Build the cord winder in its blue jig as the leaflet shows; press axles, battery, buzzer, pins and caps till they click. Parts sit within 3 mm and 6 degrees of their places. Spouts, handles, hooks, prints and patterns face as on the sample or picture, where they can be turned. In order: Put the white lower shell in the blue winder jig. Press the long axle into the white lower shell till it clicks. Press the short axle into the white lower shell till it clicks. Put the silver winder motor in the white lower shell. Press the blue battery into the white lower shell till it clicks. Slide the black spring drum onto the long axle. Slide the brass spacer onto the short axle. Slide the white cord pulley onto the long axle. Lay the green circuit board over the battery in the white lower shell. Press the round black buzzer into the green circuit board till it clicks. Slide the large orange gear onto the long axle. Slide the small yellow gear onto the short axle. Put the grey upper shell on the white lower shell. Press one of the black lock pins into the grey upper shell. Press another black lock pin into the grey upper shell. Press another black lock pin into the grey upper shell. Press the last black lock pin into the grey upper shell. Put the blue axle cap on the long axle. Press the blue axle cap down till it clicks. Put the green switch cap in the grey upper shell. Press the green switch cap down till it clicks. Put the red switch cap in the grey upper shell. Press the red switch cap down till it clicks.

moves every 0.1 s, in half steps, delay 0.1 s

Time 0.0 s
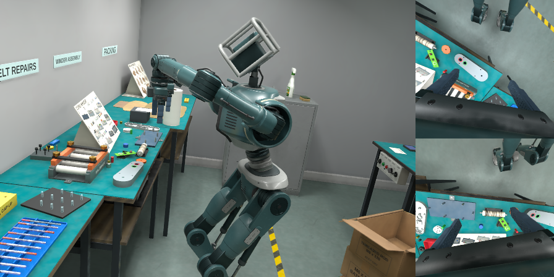C518 R460606682500600500531500405110e501575740 L461596589500600500530500404110e504548527

hold
R500494500 L500494500
R500482500e500482500 L500482500e500482500
R500464500e500464500 L500464500e500464500
R500452500e500452500 L500452500e500454500
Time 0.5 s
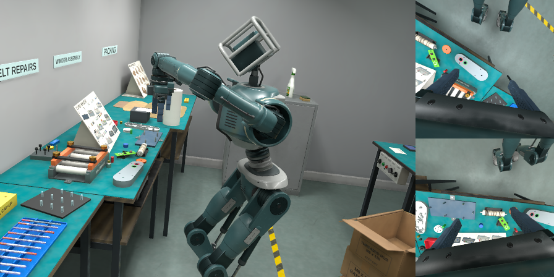C518 R460603682500600500531500405110e501574740 L461593589500600500530500404110e504547527

R500448500e498452500 L500448500e500454502
R500450500e498454500 L500450500e501454502
R500460500e500460500 L500460500e500458500
R500466500e502462500 L500466500e499460498
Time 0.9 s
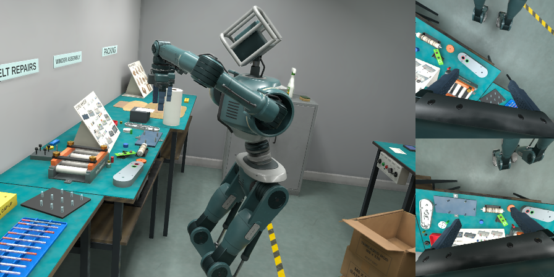C518 R460592682500600500531500405110e501564739 L461582589500600500530500404110e504537527

R500476500e503468503 L500476500e499468498
hold
hold
hold
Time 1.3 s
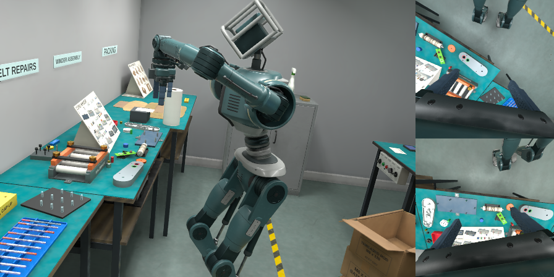C518 R460588682500600500531500405110e501558740 L461579589500600500530500404110e504530527

hold
hold
B500500498
R500500500 B502498491
B504496480
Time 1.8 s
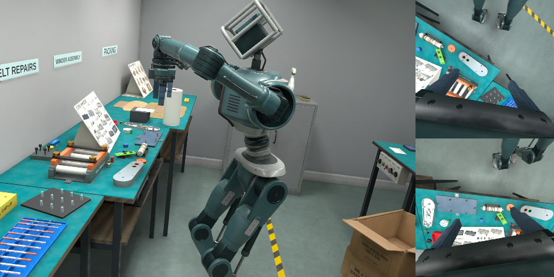C518 R460588682500600500531500405110e502558740 L461578589500600500529500404110e504531527

B506493468
B508491456
B510489446
B511487437
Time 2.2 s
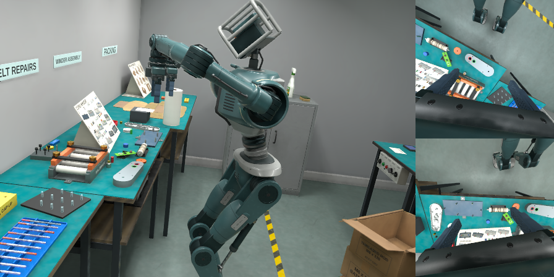C518 R463588692500600500522500403110e509558746 L456578600500600500521500402110e493531534

B512486430
B513485425
B513484422
B513483421
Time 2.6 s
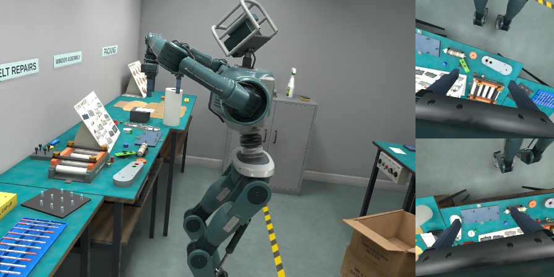C518 R473588715500600500502500400110e530558758 L448578625500600500501500400110e471531554

B513483421
B513484424
B512486429
B511487435
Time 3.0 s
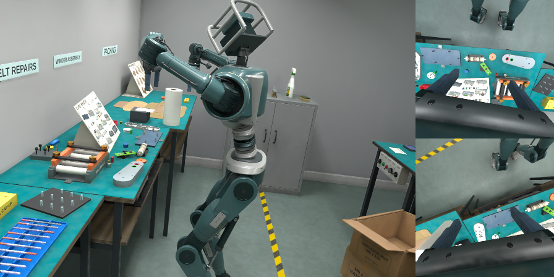C518 R491588738500600500479500402110e556558767 L446578657500600500478500402110e452531582

B510489443
B509490452
B507493463
B505495475
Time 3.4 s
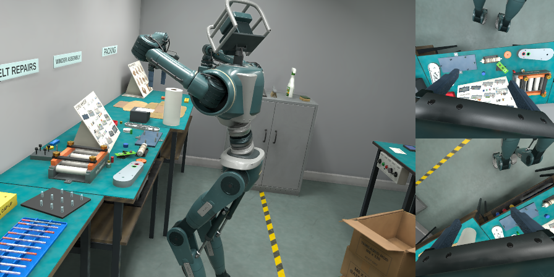C518 R507588752500600500463500407110e576558769 L448578680500600500461500408110e442531605

B502498487
B501499493
B503500489
B506499477
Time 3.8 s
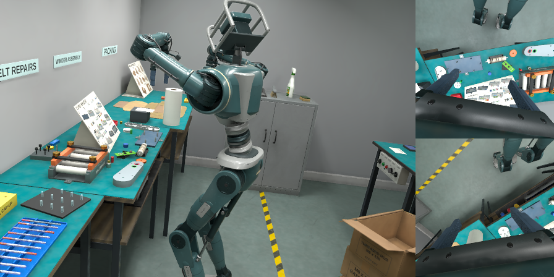C518 R512588755500600500458500409110e582558769 L450578686500600500457500410110e439531612

B510499464
B513498453
B516498443
B517497435
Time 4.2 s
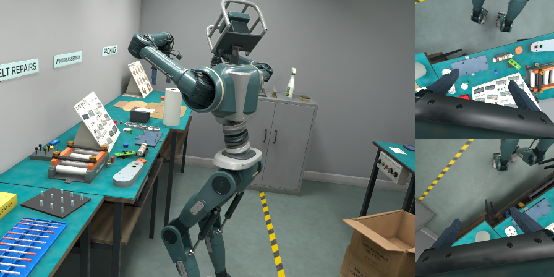C518 R520588759500600500449500414110e591558767 L452578697500600500448500414110e434531623

B519497428
B520496424
B521496421
B521496421
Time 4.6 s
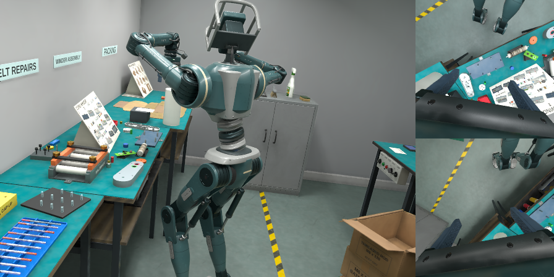C518 R539588766500600500433500426110e610558759 L459578719500600500432500427110e427531651

B520497422
B519497425
B518497430
B517497437
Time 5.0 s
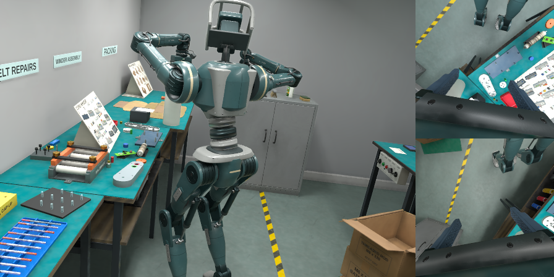C518 R561588769500600500418500443110e629558745 L473578741500600500417500445110e426531683

B515498446
B512498456
B509499467
B505499479
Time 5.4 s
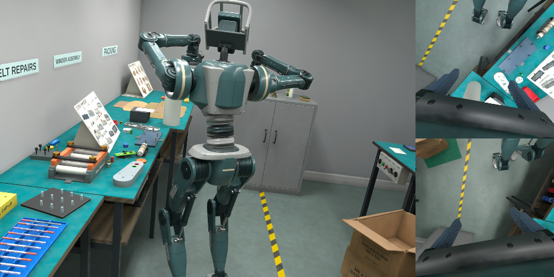C518 R577588768500600500409500458110e640558733 L485578755500600500409500459110e429531705

B502500490
hold
hold
hold
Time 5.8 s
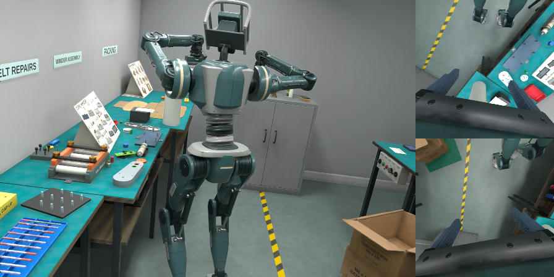C518 R581588767500600500408500462110e642558730 L489578758500600500407500463110e431531710

hold
L496504501500492500500
L489510501500482500500
L483514504500474500500
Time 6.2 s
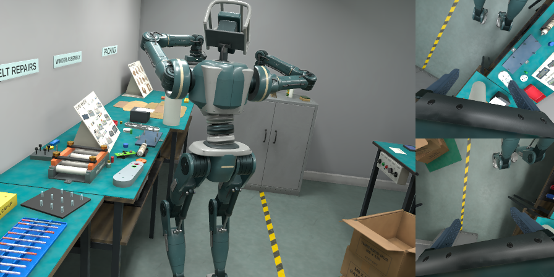C518 R581588767500600500408500461110e642558730 L488579758500600500408500461110e430531710

L480518505500468500500
L478520507500462500500
L476520506500462500500
L476520506500462500500
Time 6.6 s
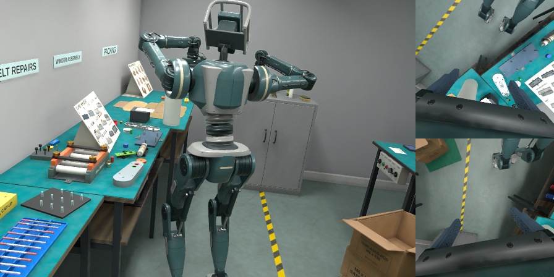C518 R581588767500600500408500461110e642558730 L484582759500600500419500441110e428532709

L476520506500462500500
L476520506500462500500
L476520506500462500500
L478522507500462500500e492498492
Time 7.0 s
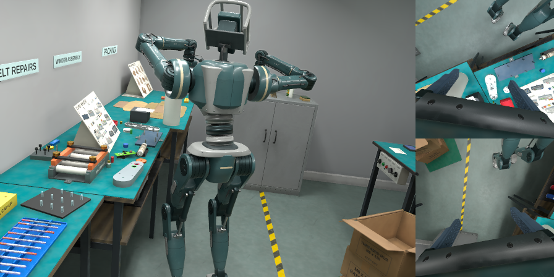C518 R581588767500600500408500461110e642558730 L479587760500600500439500421110e425533708

L478522507500462500500
L476520504500462500500
L476520504500462500500
L476522506500462500500
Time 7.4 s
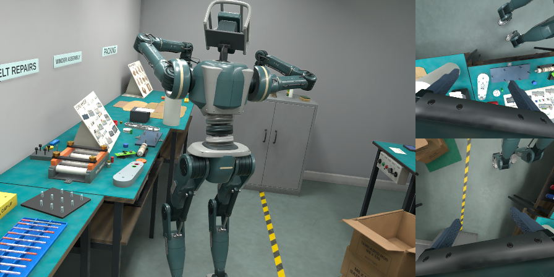C518 R581588767500600500408500461110e642558730 L474591762500600500464500407110e423533706

L478522507500462500500
L478522507500462500500
L476522506500462500500
L476522506500462500500
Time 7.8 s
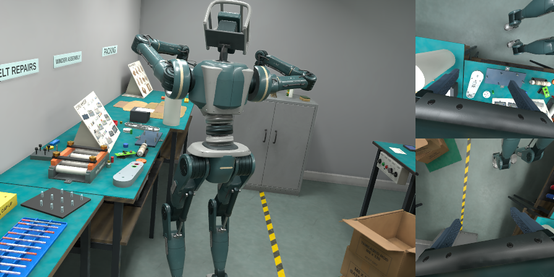C518 R581588767500600500408500461110e642558730 L469596763500600500491500400110e421535705

L476522506500462500500
L476522506500462502500
L478522507500462502500
L478522505500462500500e495500497
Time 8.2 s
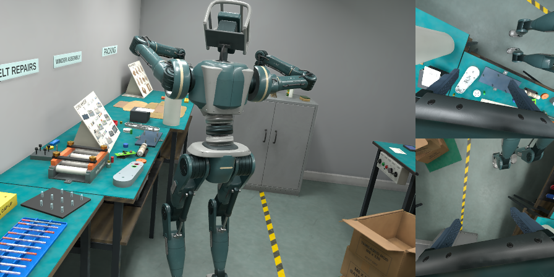C518 R581588767500600500408500461110e642558730 L464600764500600500520500402110e419537705

L476522504502462500500
L476522506502462500500
L478524507500462500500
L476522506500462500500
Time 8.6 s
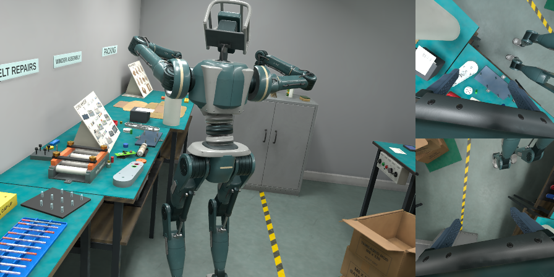C518 R581588767500600500408500461110e642558730 L459605765500600500546500411110e418537704

L476522506500462500500
L476522506500462500500
L478524505500462500500
L478524505500462500500
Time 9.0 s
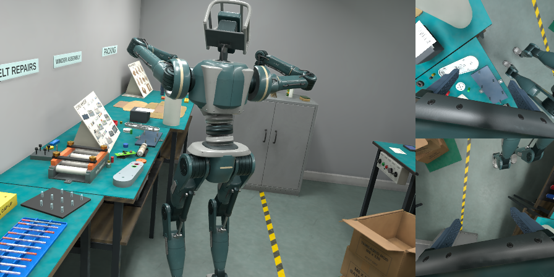C518 R581588767500600500408500461110e642558730 L454610767500600500569500428110e416539704

L476522506500462500500
L476522506500462500500
L476522506500462500500e500502500
L478524507500462500500
